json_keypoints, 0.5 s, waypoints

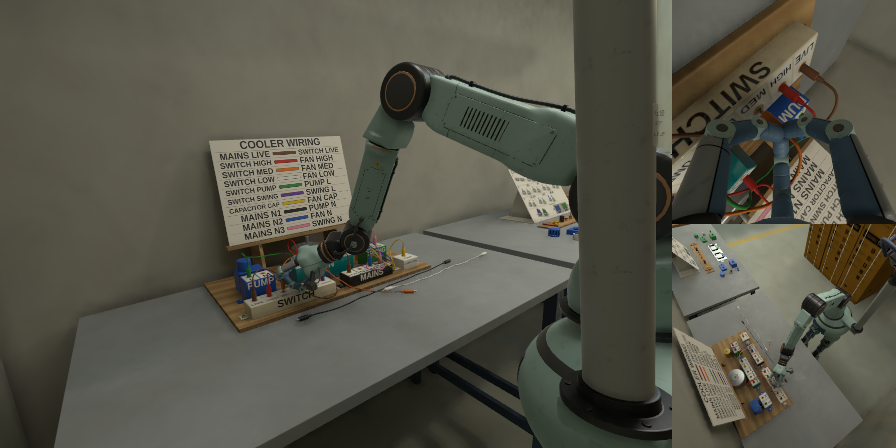R 646 224 888, 68 53 -50, 39 31 86, 1, tips 0 -9 130, 7 1 134, -8 1 134. Base. Camera -175 567 1227, 82 -53 -22, -55 -83 -6
{"arm": {"points": [564.0, 160.5, 948.0, 642.0, 220.7, 878.7, 650.1, 227.2, 896.5], "thumb": [0.0, -8.7, 129.9], "index": [7.4, 1.0, 134.1], "middle": [-8.5, 1.0, 134.0]}, "base": [0.0, 0.0, 0.000]}

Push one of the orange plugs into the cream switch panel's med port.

{"arm": {"points": [564.6, 160.5, 934.1, 641.3, 220.1, 862.7, 650.9, 227.6, 883.2], "thumb": [0.0, 0.4, 123.8], "index": [-14.0, -8.2, 115.4], "middle": [13.0, -7.2, 115.4]}, "base": [0.0, -0.1, 0.000]}
